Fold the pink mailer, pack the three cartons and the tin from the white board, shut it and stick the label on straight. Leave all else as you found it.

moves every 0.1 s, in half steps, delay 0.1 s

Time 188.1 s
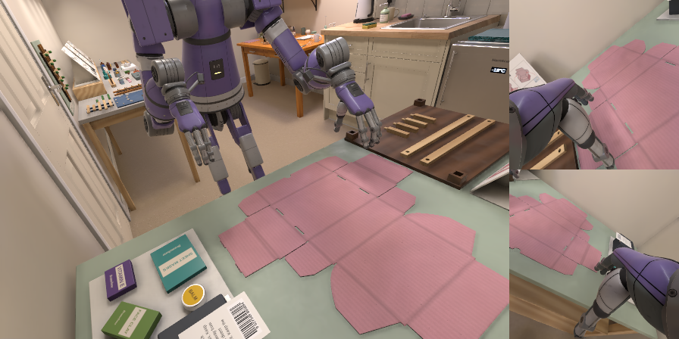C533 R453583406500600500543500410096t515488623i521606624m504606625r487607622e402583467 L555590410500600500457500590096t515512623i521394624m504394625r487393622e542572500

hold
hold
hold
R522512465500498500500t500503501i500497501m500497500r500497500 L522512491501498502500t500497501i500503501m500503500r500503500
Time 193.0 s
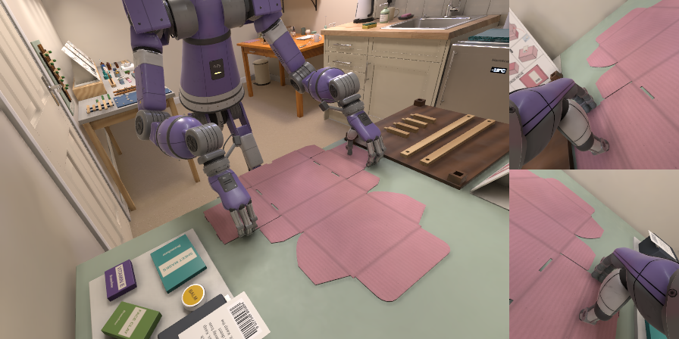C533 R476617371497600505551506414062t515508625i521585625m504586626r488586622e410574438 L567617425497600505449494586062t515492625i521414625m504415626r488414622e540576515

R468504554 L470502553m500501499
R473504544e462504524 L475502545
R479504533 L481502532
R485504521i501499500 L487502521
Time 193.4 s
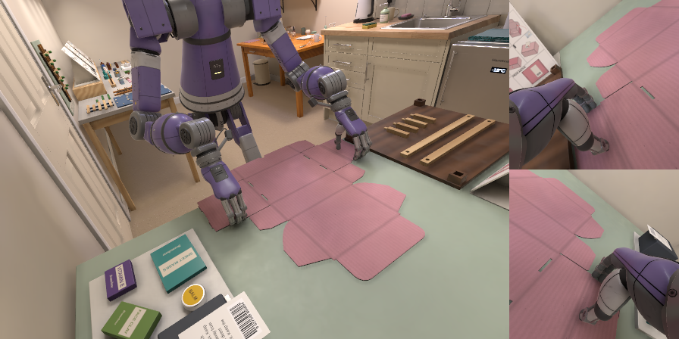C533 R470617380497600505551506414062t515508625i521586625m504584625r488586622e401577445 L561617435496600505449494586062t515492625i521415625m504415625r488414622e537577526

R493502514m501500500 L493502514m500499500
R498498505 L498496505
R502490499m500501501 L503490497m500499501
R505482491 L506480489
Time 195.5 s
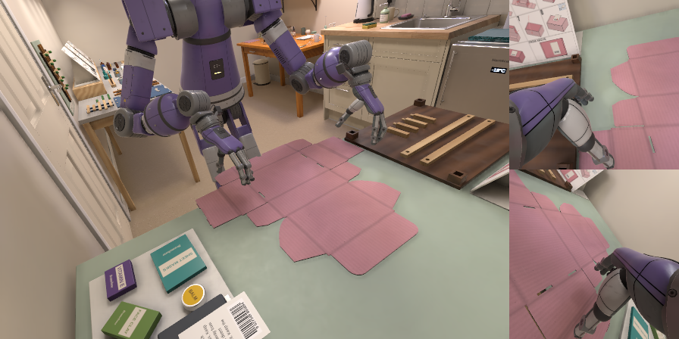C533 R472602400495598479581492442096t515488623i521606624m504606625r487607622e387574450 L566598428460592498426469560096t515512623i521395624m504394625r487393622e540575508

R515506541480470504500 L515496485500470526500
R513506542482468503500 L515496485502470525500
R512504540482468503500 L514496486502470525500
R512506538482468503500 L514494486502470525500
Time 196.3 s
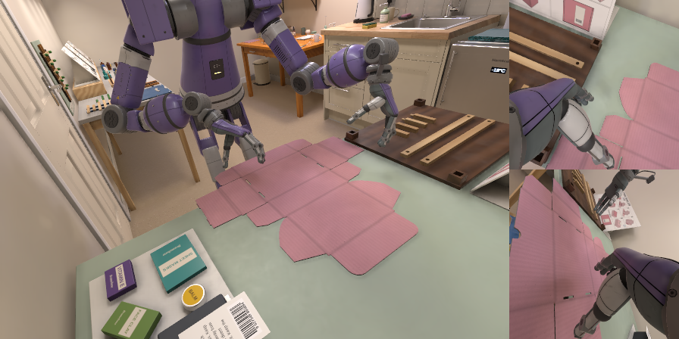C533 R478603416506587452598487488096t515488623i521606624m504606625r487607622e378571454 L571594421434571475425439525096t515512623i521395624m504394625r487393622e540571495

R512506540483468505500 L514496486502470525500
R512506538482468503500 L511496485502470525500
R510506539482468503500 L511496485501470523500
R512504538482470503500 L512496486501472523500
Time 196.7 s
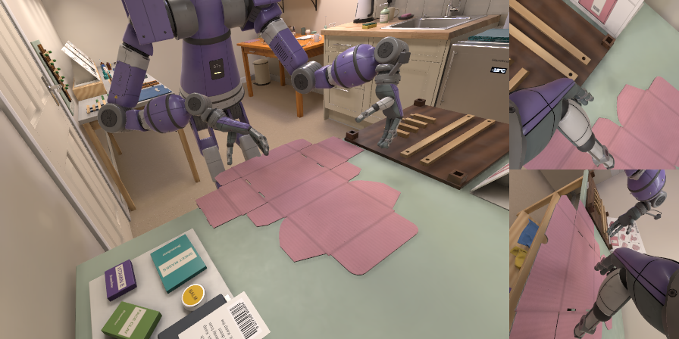C533 R481604424516580442599490513096t515488623i521606624m504606625r487607622e376569453 L573593417428558461435425509096t515512623i521395624m504394625r487393622e540569490

R512506538482470503500 L514496486500470526500e508490488
R511506537482470503500 L512496486500470526500e514492498
R509510533483472505500 L514494486500470526500e512492497
R509512527486478503500 L511494485502470525500
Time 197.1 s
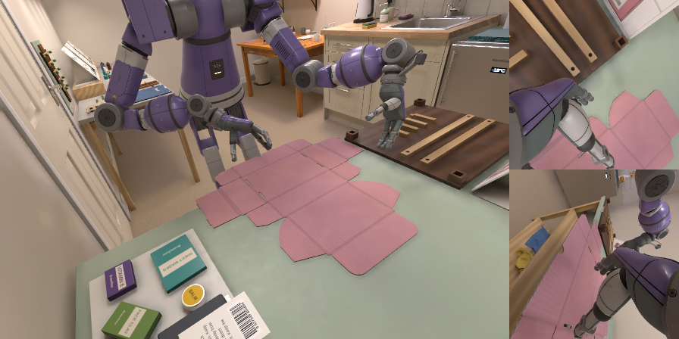C533 R484605432527572436594496535096t515488623i521606624m504606625r487607622e374568452 L576592414429545445449414496096t515512623i521395624m504394625r487393622e541567487

R505520517492486501500 L509496485502470525500
R501526508496492502500 L509496485500470526500e501494493
R502530504500496500500 L509498485500472526500e507494501
R501530502 L509500485501474523500e506496498
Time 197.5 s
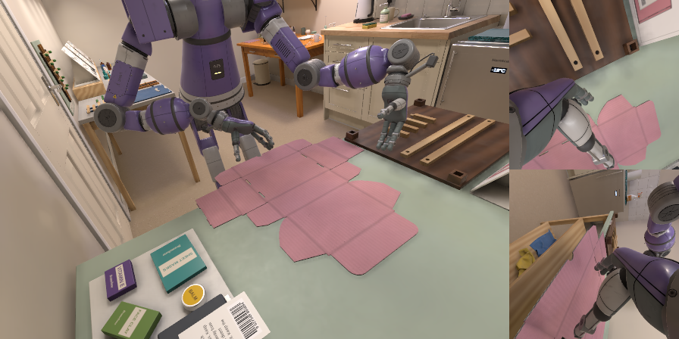C533 R485609436533568435589501546096t515488623i521606624m504606625r487607622e375568451 L578590410435532431468406487096t515512623i521395624m504394625r487393622e542565485

R501530502 L507510484501478519500
R500530500 L502520484502482514500
R499530498 L499532483501490508500e500500500
R499532498 L498542484500494504500e508500508
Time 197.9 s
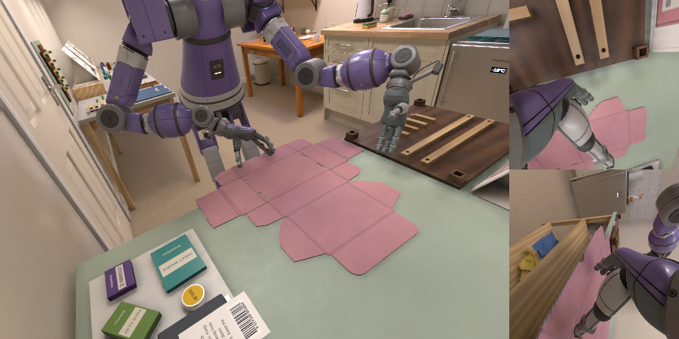C533 R485615436534568435589500546096t515488623i521606624m504606625r487607622e375569453 L580592406443524421485403482096t515512623i521395624m504394625r487393622e542565484

R500530500 L498550484
R500530500 L497550486
R500520500 L498532490
hold
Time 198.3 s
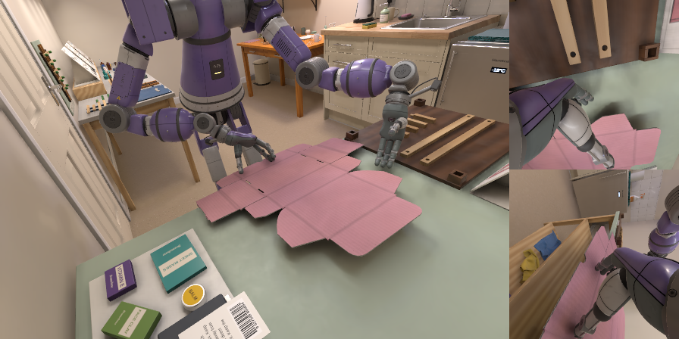C533 R485621436534568435589500546096t515488623i521606624m504606625r487607622e376570455 L579601403445522420488402482096t515512623i521395624m504394625r487393622e543564484

hold
Ri501500500
hold
hold
L497500497
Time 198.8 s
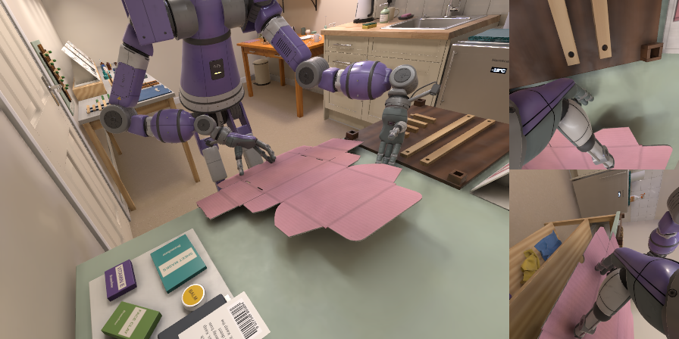C533 R485622436534568435589500546096t515488623i521605624m504606625r487607622e376570455 L579603402445522419487403482096t515512623i521395624m504394625r487393622e543564484

L478500483
L458500466
L448500457
Ri502501500 L446500458497504499500
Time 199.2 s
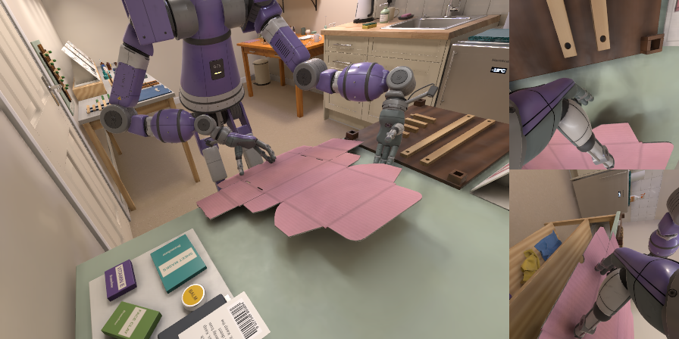C533 R485622436534568435589500546096t515488623i520605624m504606625r487607622e376570455 L575603399445522420487403482096t515512623i521395624m504394625r487393622e540565483

R500502500 L444500465494510496500
L443498472491518493500
L439498478487524490500
R500498500 L446498484485526489500e491510510
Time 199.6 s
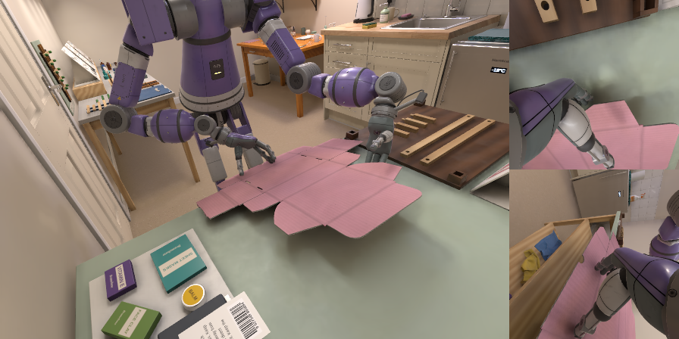C533 R485622436534568435589500546096t515488623i521606624m504606625r487607622e376570456 L563603391440521423483402486096t515512623i521395624m504394625r487393622e534566480

R500486500 L461500490489518494500e501508513
R501474497
R504464494
R511462485i499500500
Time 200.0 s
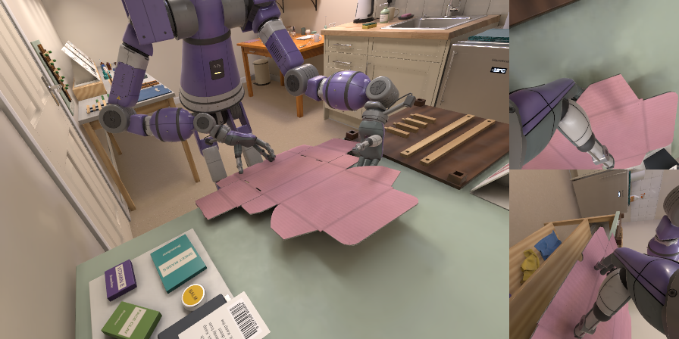C533 R485619436534568435589500546096t515488623i522606624m504606625r487607622e376570454 L555602389432519429477403496096t515512623i521394624m504394625r487393622e533568481

R527474454
R543490426
R546504423
R539510436
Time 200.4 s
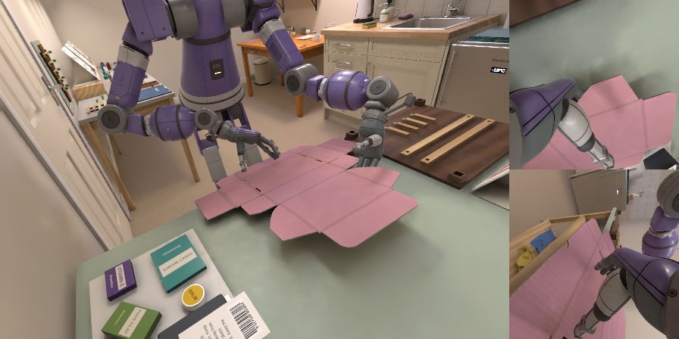C533 R490614427534568435589500546096t515488623i522606624m504606625r487607622e380569446 L555602389432519429478403496096t515512623i521394624m504394625r487393622e533568481

R521520463
R508526488
R500520500
R497514499
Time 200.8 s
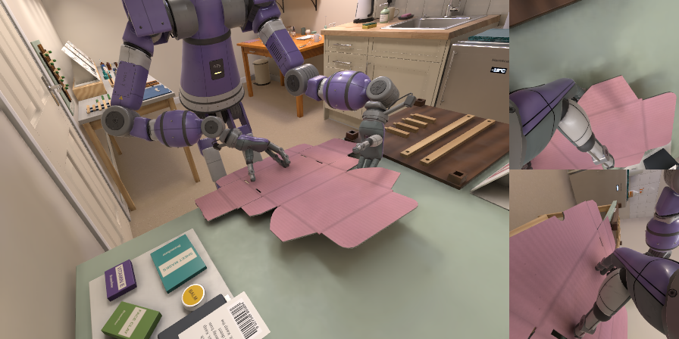C533 R496617419535568436588499547096t515488623i519607624m504606625r487607622e386569441 L555602389432519429477403496096t515512623i521394624m504394625r488393622e533568481

Ri503499501
hold
Rt502500500i504499501
Lr500501499
Ri505498501
hold
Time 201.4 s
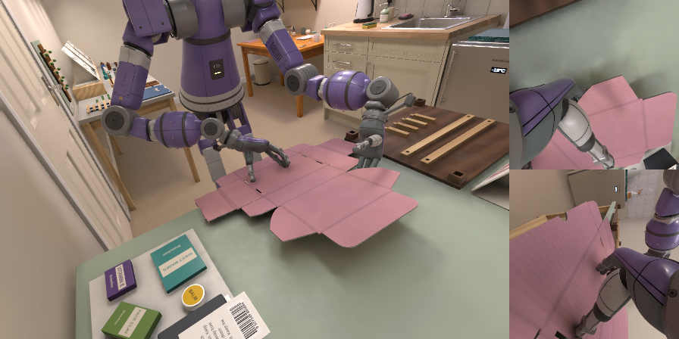C533 R496617419536568436588498547096t514487622i518606624m504606625r487607622e386569441 L555602389432519429478403496096t515512623i521394624m504394625r488393622e533568481

Rt502501500i506499501
Rt502501500i506499501
Rt502502500i507499501 Lr499499501
Rt503503501i507498501
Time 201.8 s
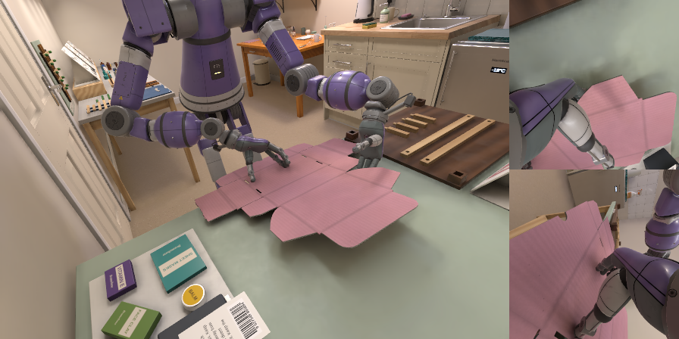C533 R496617419536568436588498547096t515487622i518606624m504606625r487607622e386569441 L555602389432519429478403496096t515512623i521394624m504394625r488394621e533568481

Rt503503501i508498501
Rt503504501
Ri508497501
Rt502504501
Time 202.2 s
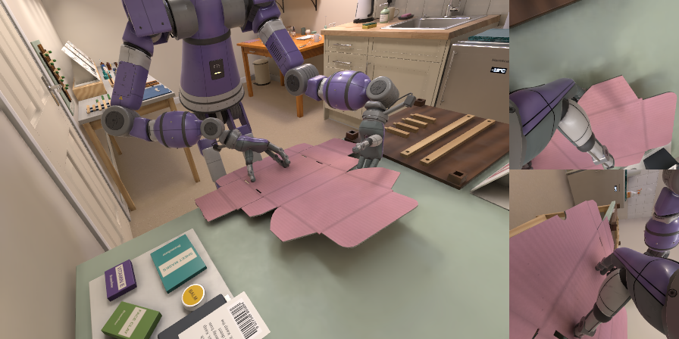C533 R496617419536568436588498547096t515488622i520607624m504606625r487607622e386569441 L555602389432519429478403496096t515512623i521394624m504394625r487393622e533568481

hold
Lr500501500
Ri508496502
hold
hold
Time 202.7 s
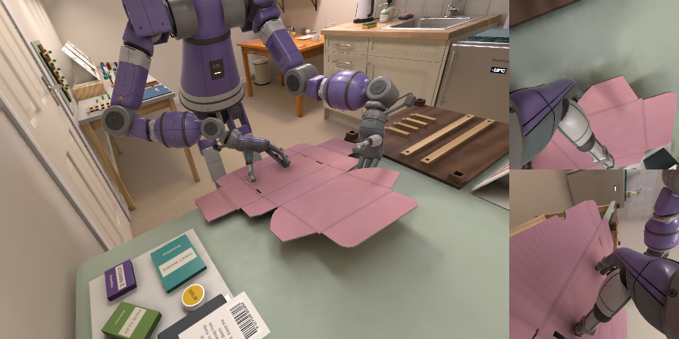C533 R496617419536568436588497547096t516490623i521606624m504606625r487607622e386569441 L555602389432519429478403496096t515512623i521394624m504394625r487394622e533568481

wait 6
Lr500499499
Ri507496502
hold
Rt501502501
hold
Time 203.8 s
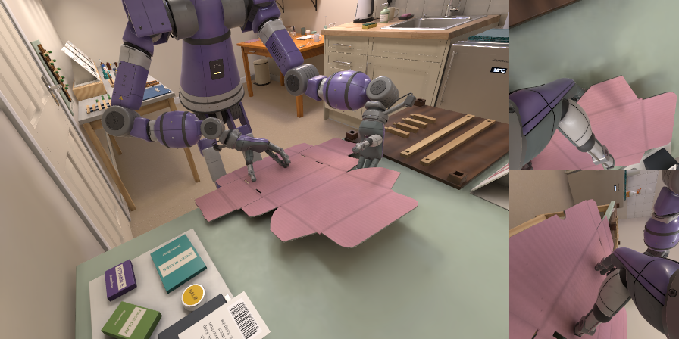C533 R496617419536568436589497546096t516490623i521605624m504606625r487607622e386569441 L555602389432519429478403496096t515512623i521394624m504394625r488393621e533568481

Lr500500501
Ri508497501
Li500501500r500501501
Rt501502500
hold
L497500499499502498500
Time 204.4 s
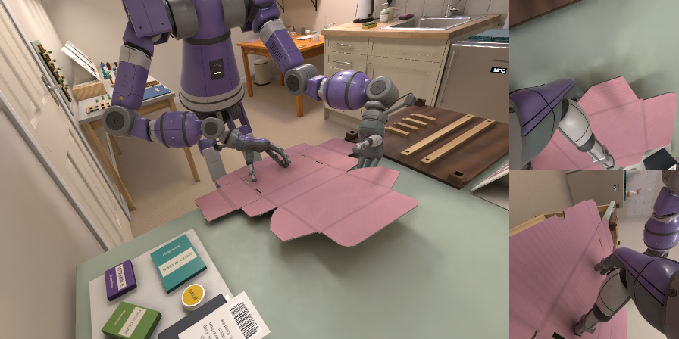C533 R496617419536568436589497546096t515490623i521605624m504606625r487607622e386569441 L555602389432519429478403496096t515512623i521397625m504394625r488393622e533568481

Rt501502501 L485488500493512494500i500496498e505504513
Rt502502501i507498501 L468476502485522489500e513510525
L464470513479526485500i500495498e516518543
Rt502502500 L468474522474524485500i500494498e516522554
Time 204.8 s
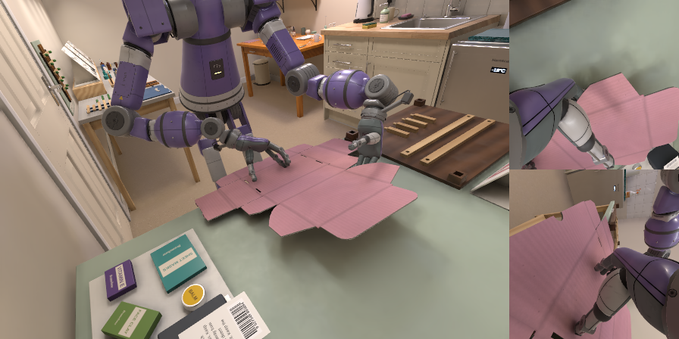C533 R496617419536568436588497546096t515491623i521605625m504606625r487607622e386569441 L552600390427518434473404503096t515512623i521398625m504394625r488393622e534569484

Rt502501500 L473478529471522486500r499500500e508524555
Ri507498501 L474482532469522487500i500495498
Rt502502501 L473486535469520489500r497501500
Ri507498501 L474490537469518489500
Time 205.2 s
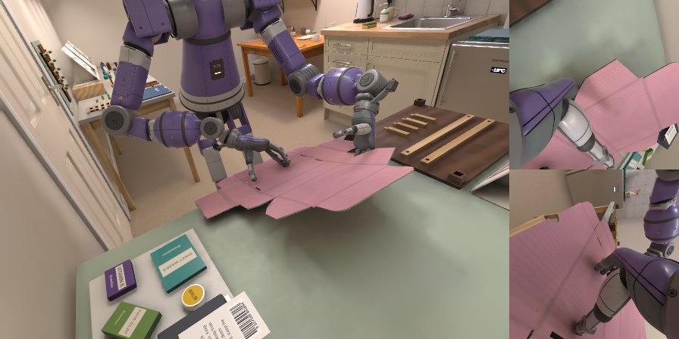C533 R496617419536568436588497547096t515491623i521605624m504606625r487607622e385569441 L547594396419515444464411527096t515512623i521392623m504394625r489393622e537573494

Ri507498501 L472492537468514490500i500499499r497501500
Rt504501500i506498501 L473494539466510490500i500499499r497501500
Rt504500500 L473496539466508490500
Ri504498501 L471498540466508490500i501500500
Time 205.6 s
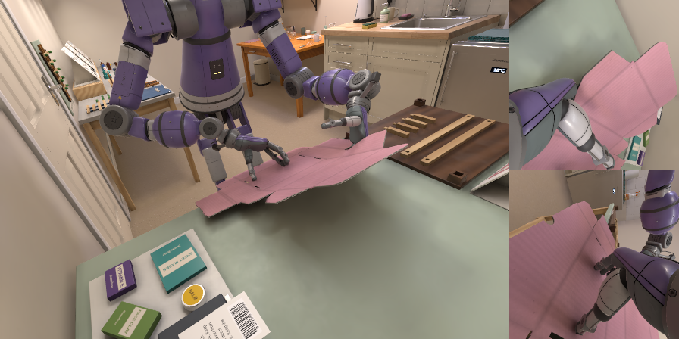C533 R496616420537568437588496548096t514492623i523606624m504606625r487607622e385568441 L543591404414512451460425552096t515512623i521393624m504394625r488392621e534577503

L473500539468508490500r497502501
Rt505501500 L473504539468510490500
Ri502498501 L471510540470510491500i500501500r496502501
Rt506501500 L471512540470512491500r496503501
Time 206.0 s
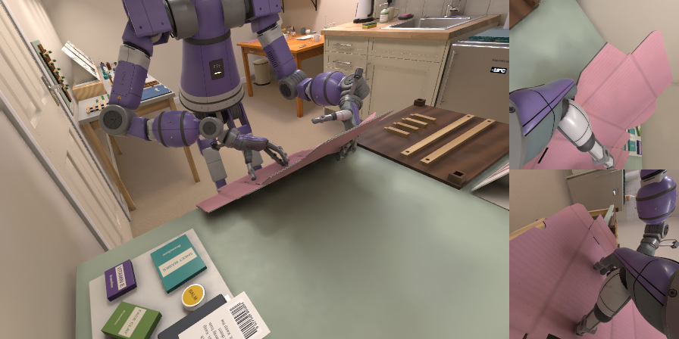C533 R495616420538568437587497549096t513491623i525606624m504606625r487607622e385568440 L539589412411511455456446572096t515512623i522393624m504394625r489392621e529581513

Rt507502501 L471514540469512489500
Ri497497501 L470518536471510486500i500501500r496503502e480506545
Ri495497501 L470522536472508485500e478504546
Rt507503501i494498501m499501501 L468524537472508485500e468506539
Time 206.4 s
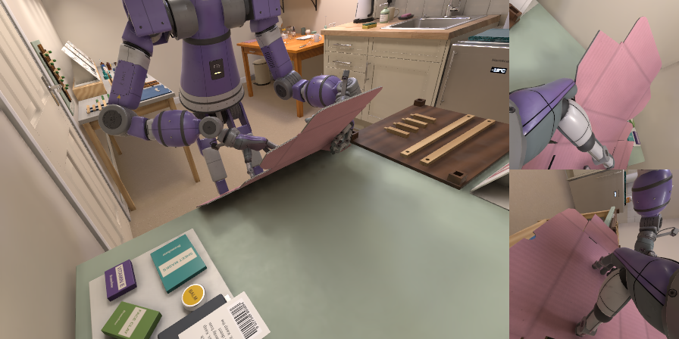C533 R495617421538569438587497550096t514490623i528606624m505606624r487607622e384568440 L536589420410514459457471586096t515512623i521394624m504394625r487393621e525582520

Ri495497501 L466528538472508484500i499501500e464508534
Rm497501502 L464532539472508484500e476504540
Rt504504501i496496501 L464536539472510484500i500501500e478502535
Ri495495502 L467540540473510483500e474502526
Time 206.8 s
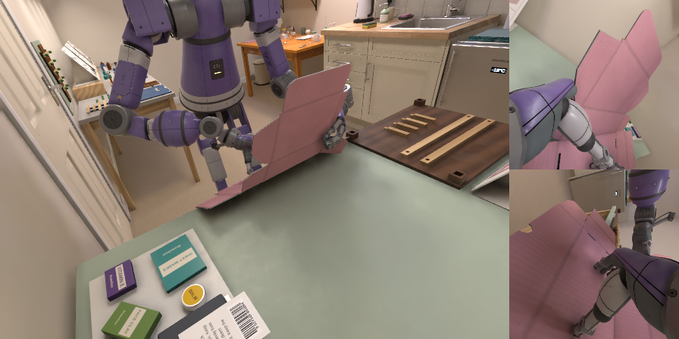C533 R495617421537569437587498549096t517489623i524608624m504607625r487607622e385568440 L532592428410519460459499591096t515512623i520395624m504394625r487392622e521583528

L473538539472508479500i502498499r498502500e482500525
Rt502504500i500496501m501500499 L479540539472508479500r500501500e490498524
Rt502504500 L485542537472510479500i502496498e491500510
Rt502502500 L490542532473510481500i501496498r501499500e490502498
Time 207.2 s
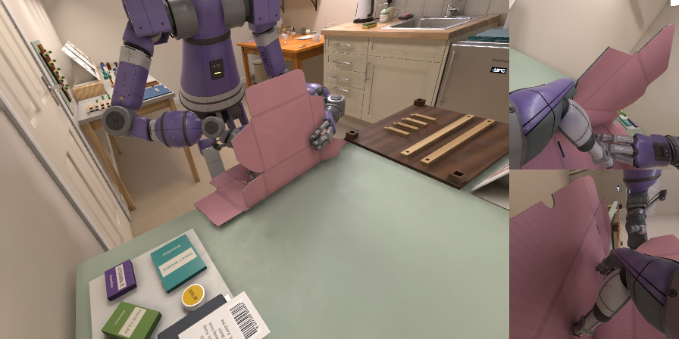C533 R496617419534568435588500547096t517489623i518606624m504607626r487607622e386569441 L526599436411526461467524591096t515512623i521396625m504394625r485395622e518583534

Rt503502500 L494530522482506488500i501495497
Rt502501500i502496501 L498516510r502499499
Ri503496501
Ri503496502 L500504500502500499500i499496497r501499499
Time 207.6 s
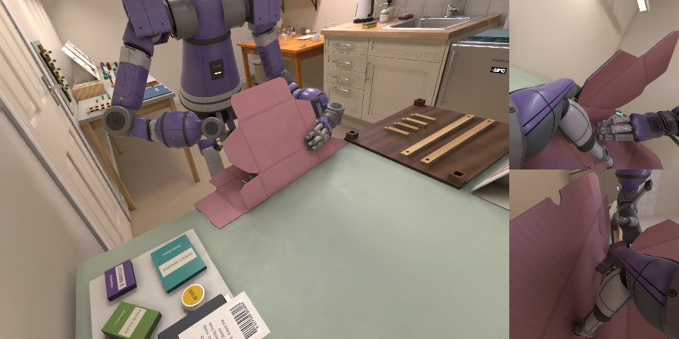C533 R496618419534568435588500547096t516490622i518606624m504607625r487607622e386569441 L525605440412529461474539588096t515512623i522394624m504394625r486394622e516583533

Ri504496502 Lr501499500
L502504499r501499500
Ri505496501
hold
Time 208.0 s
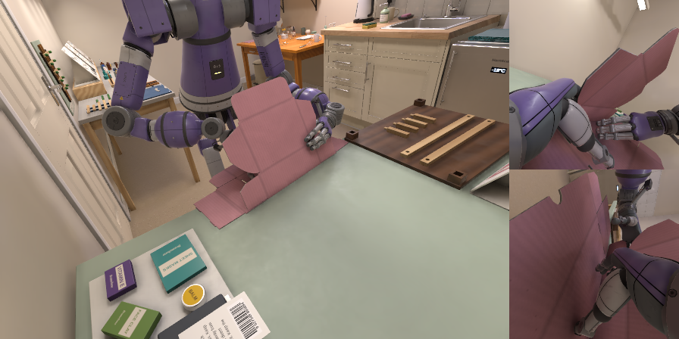C533 R496618419535568435589499547096t516490622i519604624m504607625r487607622e386569441 L525605440413530461474539588096t515512623i521392623m504394625r488393621e516583533

Ri505498500
Ri505499500
Ri505500500
Li499497498r499500500
Ri505501500
hold
Ri505501500
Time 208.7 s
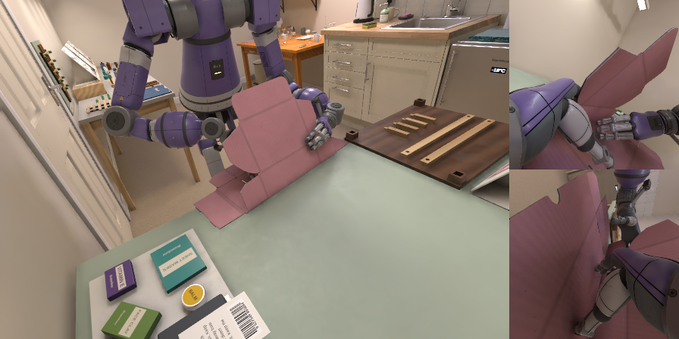C533 R496617419535568435589498546096t516491622i520604625m504607625r487607622e386569441 L525605440413530461474539588096t515512623i521392623m504394625r487393621e517583533

Ri506501500 Li500497498
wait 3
Ri506501500
hold
Li501497498
Li501497498
Li501497498r501500500
Li500497498
Ri506502499 Li500498498
hold
hold
Lr499500501
hold
Rt501501500
hold
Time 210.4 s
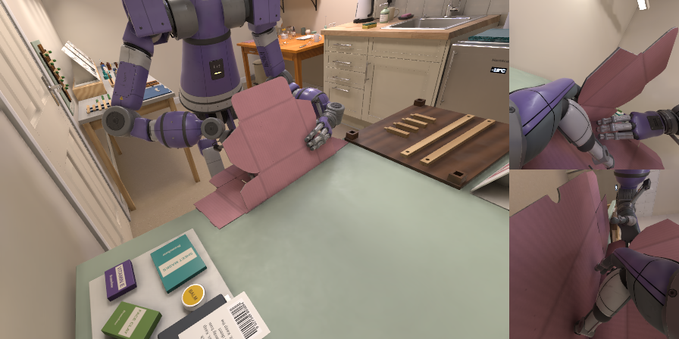C533 R496617418535568435589498546096t516491622i521605624m504607625r487607622e386569441 L525605440413530461474539588096t515512623i521392623m504394625r487393622e517583533

hold
Ri506503499 Lr500500499
hold
hold
hold
Ri505503499
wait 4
Li499497498r501500500
Li499497498
hold
Li500498498
Lr500501500
hold
hold
Rt501500500i506501499 L498488501512488512500r499500501e489496526
L497474503523476523500e486490555
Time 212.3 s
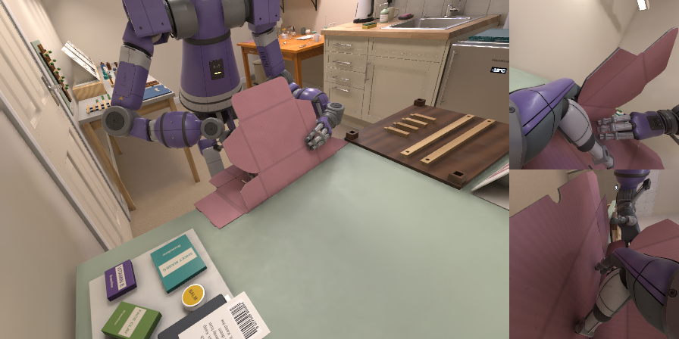C533 R496617418535568435589498546096t516492622i521606624m504607625r487607622e386569441 L525605440413530461474539588096t515512623i521392623m504394625r488394621e517583533

L493466505527472528500i501497498e479486565
L494466502527472528500e477486555
Ri505502499 L501466493527474530500i501496498e487488542
L510468483527478530500r500500499
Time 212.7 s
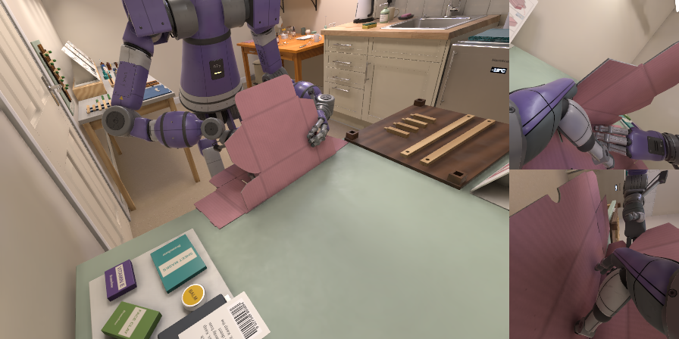C533 R496617418535568435589498546096t516491622i521605624m504607625r487607622e386569441 L524598440416523451453517587096t515512623i521393624m504394625r487394622e513581545

L519472473528484532500i500498499
L527476465529490533500i500499500
Rt501501501 L531482459532492535500i499500500
Ri505503499 L529486460533490534500i500499500
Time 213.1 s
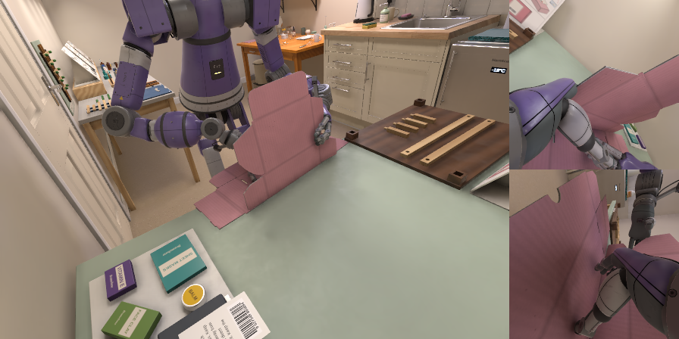C533 R496617418535568435589498546096t516491622i521605624m504607625r487607622e386569441 L527592435418515445443487581096t515512623i521394624m504394625r487394621e518579547

L529490460533488532500i500501500
L529494460535486531500
R497506499 L528500458536484530500
R502500499t501500500 L528504458536484529500i500497499
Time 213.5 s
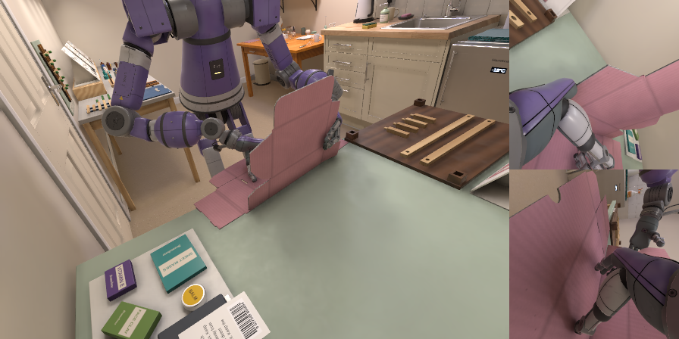C533 R496617418535568435589498546096t516492623i521606624m504607625r487607622e386569441 L533590427419509441444455570096t515512623i521397625m504394625r487394621e529578542

R520496496497494503500t500499500i505502499 L529506460535486527500i500495498
R543496493496486502500t499496500 L529508460537488526500
R559498491496482500500 L529510460539488525500i500497499r500499500
R563498491496480500500t499497500 L527510465533490521500
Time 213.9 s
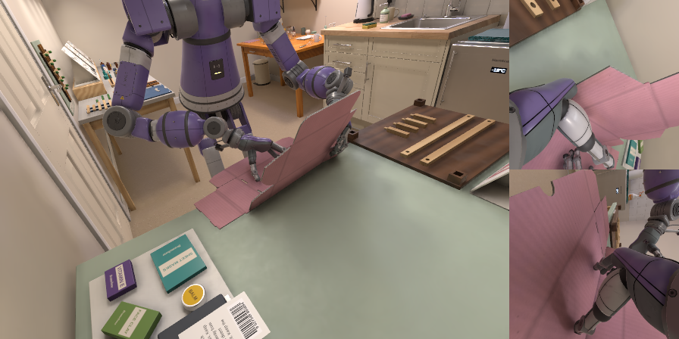C533 R500616418538567436586499550096t516491623i525604625m504607625r487607622e389568438 L540591418424509436450429549096t515512623i521397625m504394625r488394621e536577532

R566498492495480498500 L517506478521494513500
R563500491495480498500i500505497
R550502490497486499500
R533502486i499506497 L499500498
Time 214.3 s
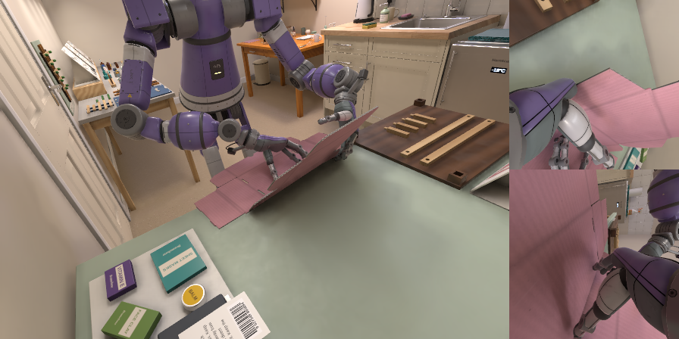C533 R514616416547564440578500562096t515488623i525604625m504607625r487607622e401566429 L543592413426512434456417535096t515512623i521395624m504394625r488393621e540576524

R519502483502502499500i498507497 L500500489500504500500
R510502483500506500500i497505497 L500500478500508500500
R503500481500506500500i497501499 L500500474500508500500
R503500481500508500500i498500500 L499500472500508500500
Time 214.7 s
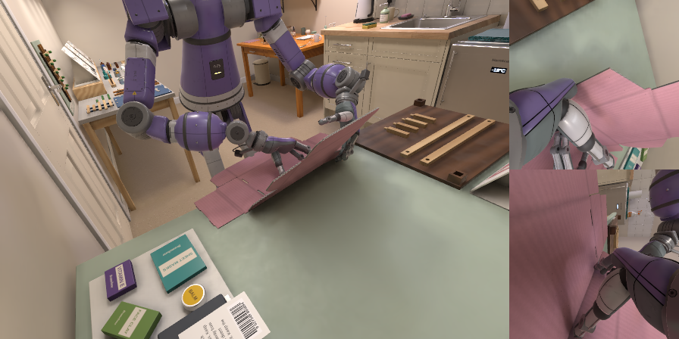C533 R519616413548564440578500562096t515488623i523607624m504607625r487607622e407565426 L543592411424512436457417536096t515512623i521394624m504394625r488393621e541575521

R502500480500508500500 L500500474500508500500
R501502482500508500500i500502499 L502500473500508500500
R501500480500508500500 L502502473500508500500
R501502482500508500500 L502502473500508500500
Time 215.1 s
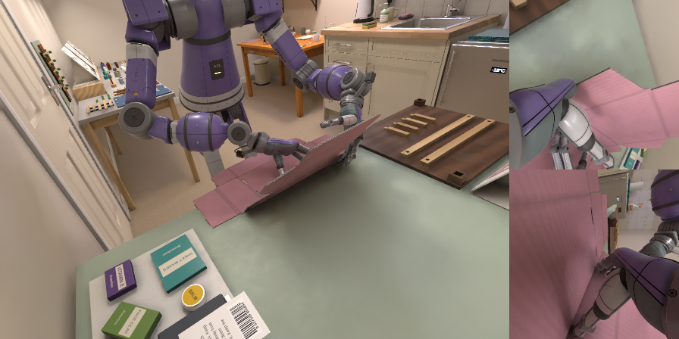C533 R519616408544564438581500558096t515488623i521605624m504607625r487607622e408566427 L543592406420512441459417539096t515512623i521394624m504394625r488393621e543574514

R502500480500508500500 L500502474500508500500
R503500481500508500500 L501500476499506498500
R503500486500506500500 L499500483499504498500
R500500494
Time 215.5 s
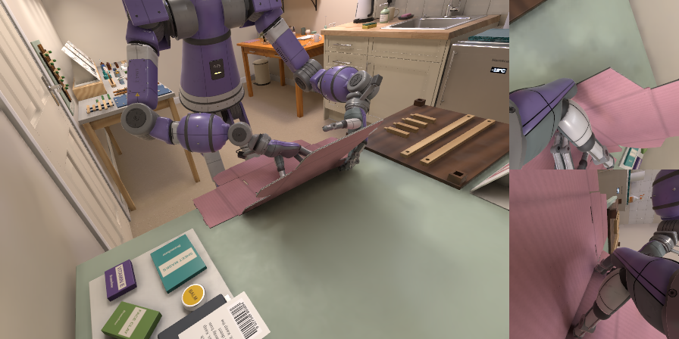C533 R520616404541564435585500553096t515488623i521602625m504607625r487607622e409567428 L543592400417512445461417541096t515512623i521394624m504394625r488393621e544572507

R491496504 L500500500
R477494514
R455494523501502502500
R436494533503504501500
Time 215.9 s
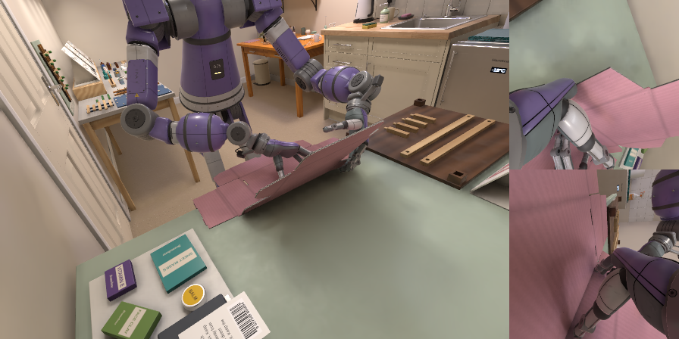C533 R518615405540564435585500552096t515488623i521602625m504607625r487607622e407567429 L543592400417512446461418542096t515512623i521394624m504394625r488393621e544572506

R424496536504506500500
R419500535505508502500
R424504531503508503500
R438510528503506503500
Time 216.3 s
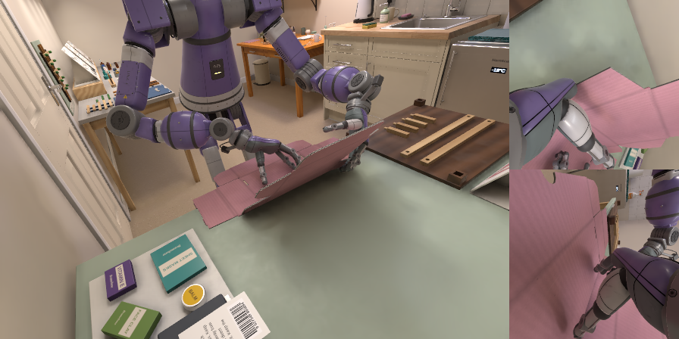C533 R503615412537567435587500549096t515488623i521602625m504607625r487607622e392568435 L543592400417512446461418542096t515512623i521394624m504394625r488393621e544572506

R462520518
R485526506
R497520499
R500514500i503504499
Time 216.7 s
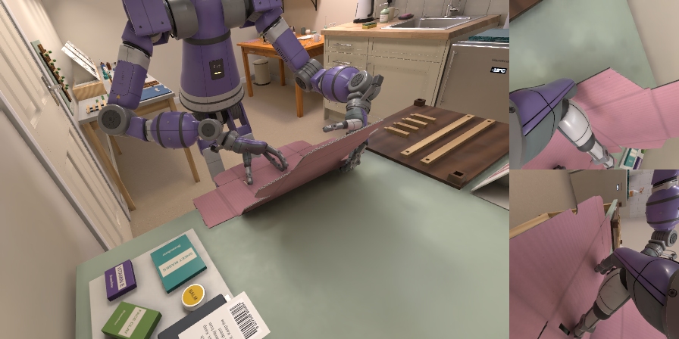C533 R494617416535568435588499547096t515488623i519602625m504607625r487607622e385567440 L543592400417512446461418542096t515512623i521394624m504394625r488393621e544572506

Ri503505498
hold
Ri504505498
Ri505506498
hold
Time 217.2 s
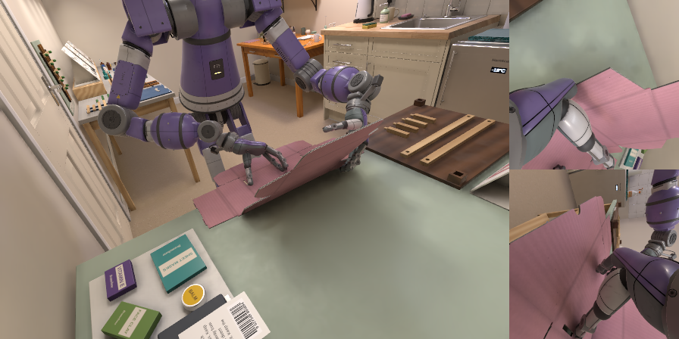C533 R494618416535568435588498547096t514488623i517603625m504607625r487607622e384568440 L543592400417512446461418541096t515512623i521394624m504394625r488393621e544572506

Rt502500500i506507498
hold
Ri507506498
Ri508504498
Rt503501500
Ri508503499
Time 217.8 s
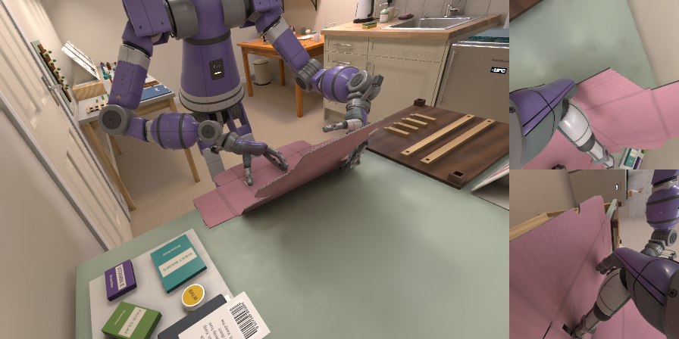C533 R494618415535568435589498546096t514487623i518607624m504607625r487607622e384568440 L543592400417512446461418541096t515512623i521394624m504394625r488393621e544572506

Ri509503499
Ri509503499
Rt502502500i509503499
Rt502503501i509502499
Rt502504501i509502499
Rt504505501
Rt503505501i509502499
Ri509502499
Ri509501499
hold
